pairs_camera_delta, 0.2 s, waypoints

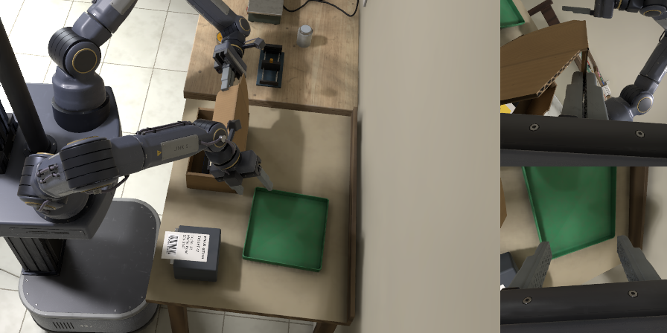R 10 51 1548, 46 54 71, 87 -14 -47, 72. L -66 -216 1723, -10 83 -54, -47 -52 -71, 2. Base. Camera 1530, 5 -54 -84

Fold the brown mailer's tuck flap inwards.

R: position x=+0 y=+0 z=+0 | L: position x=+4 y=-6 z=-9 rotation rx=+1.7 ry=-13.2 rz=+8.5 grip=+33 | base forward=+0 left=+0 turn_left=+0.0
